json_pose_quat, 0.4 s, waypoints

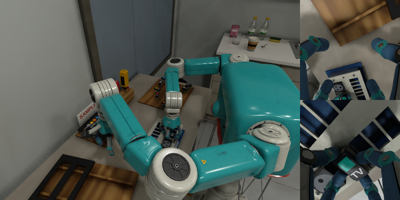R 339 29 74, 1 -1 -100, -98 21 -1, 42, tips 0 -28 123, 20 0 121, 0 27 123, -16 0 120. L 517 275 246, 0 0 -100, 96 26 0, 76, tips 0 45 123, 44 0 123, 0 -45 123, -44 0 123. Base. Camera 291 684 757, 18 -79 -59, -98 -22 0
{"right": {"position": [0.339, 0.029, 0.074], "rotation": [0.000, -0.628, 0.778, -0.007], "gripper": 0.042, "thumb": [0.000, -0.028, 0.123], "index": [0.020, 0.000, 0.121], "middle": [0.000, 0.027, 0.123], "ring": [-0.016, 0.000, 0.120]}, "left": {"position": [0.517, 0.275, 0.246], "rotation": [0.000, -0.606, -0.795, 0.003], "gripper": 0.076, "thumb": [0.000, 0.045, 0.123], "index": [0.044, 0.000, 0.123], "middle": [0.000, -0.045, 0.123], "ring": [-0.044, 0.000, 0.123]}, "base": [0.000, 0.000, 0.000]}

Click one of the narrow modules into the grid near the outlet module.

{"right": {"position": [0.339, 0.030, 0.072], "gripper": 0.051, "thumb": [0.000, -0.032, 0.124], "index": [0.029, 0.000, 0.123], "middle": [0.000, 0.031, 0.123], "ring": [-0.029, 0.000, 0.123]}, "left": {"position": [0.518, 0.275, 0.246], "thumb": [0.000, 0.044, 0.123], "ring": [-0.045, 0.000, 0.123]}}
